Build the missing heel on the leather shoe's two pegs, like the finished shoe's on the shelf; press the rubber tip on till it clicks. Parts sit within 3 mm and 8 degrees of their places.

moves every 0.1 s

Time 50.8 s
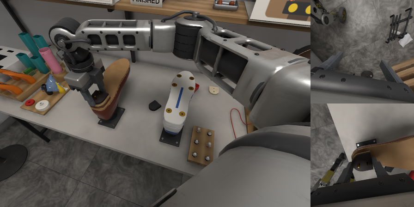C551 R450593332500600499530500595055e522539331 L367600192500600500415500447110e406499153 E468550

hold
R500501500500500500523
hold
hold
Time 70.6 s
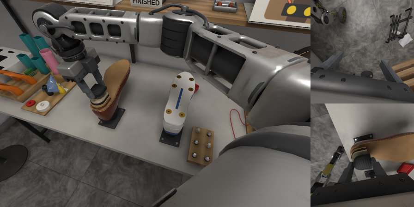C551 R451586333515599496530500595051e515536328 L367601192500600500415500447110e406499153 E468550

R498505498
R500506500
R500506500
R500506501
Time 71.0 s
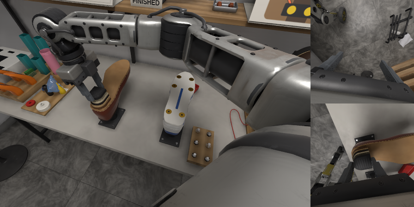C551 R451588332514599495530500595051e514537328 L367601192500600500415500447110e406499154 E468550

R501508501
R501511501
R501514501
R501516501
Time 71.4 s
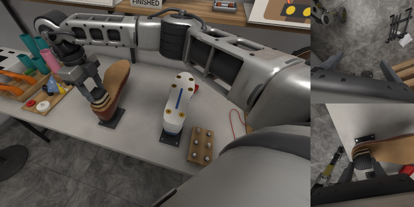C551 R450589333514599496530500595051e514537328 L367601193500600500415500447110e405500154 E468550

R501516501
R501511501
R500503501
R500502501
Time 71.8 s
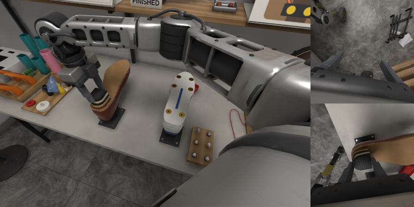C551 R451590332515599495530500595051e514537328 L367601192500600500415500447110e405500154 E468550

hold
hold
R500500501
R500498500
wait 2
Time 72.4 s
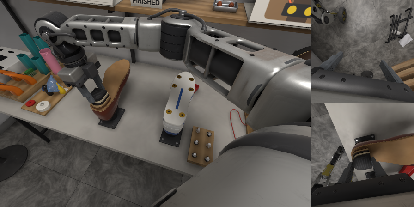C551 R451590332515599495530500595051e515537327 L367601192500600500415500447110e406499153 E468550

hold
R499499500500500500524
hold
R499494500
R501488501
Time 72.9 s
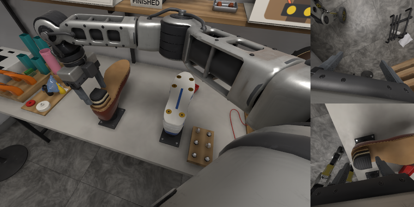C551 R450589332514599495530500595075e514537327 L367601192500600500415500447110e406499153 E468550

R510478502500500501500
R521472503500499502500e524483512
R536476504501498502500e540481516
R546484502501498502500e550487516
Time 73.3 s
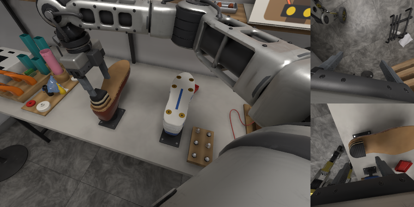C551 R459579334512599497529500596075e524531332 L367602192500600500415500447110e405500154 E468550

R550487499e551488512 Le502502498
R547486495499501499500e546486507
R535489493498502497500e532488503
R522494494498502497500e517488500
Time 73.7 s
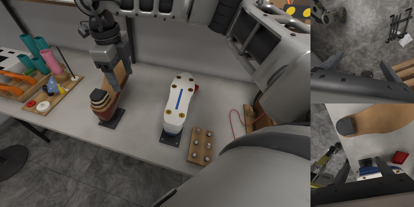C551 R478574332512599496529500596075e543526336 L367602193500600500415500447110e405500153 E468550

R510497497 Le501500501
R504498499499501499500
hold
R500502500500500499500
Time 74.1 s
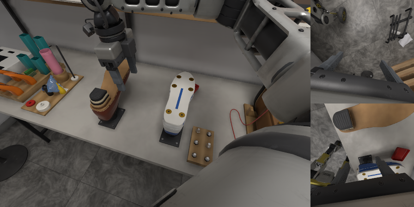C551 R481572331514599495531501595075e545523336 L367601192500600500415500447110e406499154 E468550

hold
hold
hold
hold
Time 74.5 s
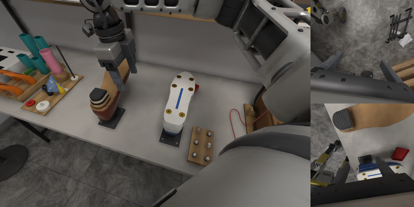C551 R481572331514599495530500595075e545522336 L367601192500600500415500447110e406499154 E468550

hold
hold
hold
hold
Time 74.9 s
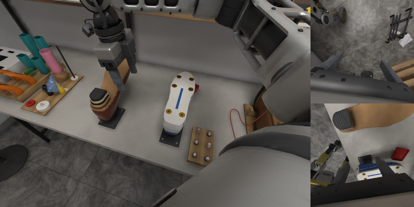C551 R481572331514599495530500595075e545522336 L367601192500600500415500447110e406499154 E468550

hold
hold
hold
hold
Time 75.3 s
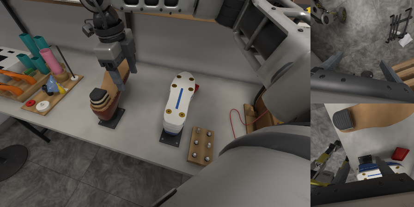C551 R481572331514599495530500595075e545522336 L367601192500600500415500447110e406499154 E468550

done
